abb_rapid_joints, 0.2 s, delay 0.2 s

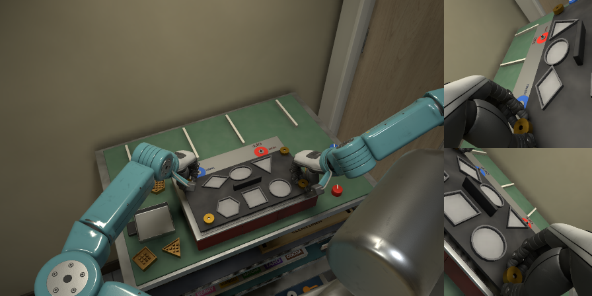R joints 133 31 -110 130 69 -72 97, 468 -76 934, 0 -1 -100, 99 13 0, 17, tips 15 30 124, 24 62 125, 6 62 125. L joints 121 52 -105 99 96 -51 6, 589 204 935, 0 1 -100, -76 65 1, 17, tips 16 -31 124, 24 -63 125, 5 -63 125. Torso joints 187. Base. Camera 14 309 1683, 64 -23 -73, -37 -93 -3
T_ROB_R: MoveAbsJ [133.2,30.7,-109.7,130.1,68.5,-72.4,96.8], vmax, fine, tool0;
T_ROB_R: g_MoveTo 17.2;
T_ROB_R: Set_thumb [14.7,29.8,123.9];
T_ROB_R: Set_index [24.4,61.9,125.4];
T_ROB_R: Set_middle [6.4,62.1,124.9];
T_ROB_L: MoveAbsJ [121.4,52.0,-105.1,99.4,96.3,-50.8,6.5], vmax, fine, tool0;
T_ROB_L: g_MoveTo 17.2;
T_ROB_L: Set_thumb [16.3,-31.0,124.2];
T_ROB_L: Set_index [24.2,-63.4,124.6];
T_ROB_L: Set_middle [5.5,-63.1,124.9];
Set_torso [187.4];
Set_base [0.0,0.0,0.0];

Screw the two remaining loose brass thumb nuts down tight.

T_ROB_R: MoveAbsJ [132.9,14.0,-108.7,117.1,85.5,-95.2,136.5], vmax, fine, tool0;
T_ROB_R: g_MoveTo 2.6;
T_ROB_R: Set_thumb [17.7,49.8,117.9];
T_ROB_R: Set_index [22.4,51.9,122.4];
T_ROB_R: Set_middle [5.4,54.1,121.9];
T_ROB_L: MoveAbsJ [108.6,42.5,-88.9,73.0,122.8,-74.9,-58.6], vmax, fine, tool0;
T_ROB_L: g_MoveTo 2.3;
T_ROB_L: Set_thumb [17.2,-50.5,117.7];
T_ROB_L: Set_index [22.8,-55.6,122.3];
T_ROB_L: Set_middle [5.5,-54.5,121.4];
Set_base [0.0,-0.1,0.0];
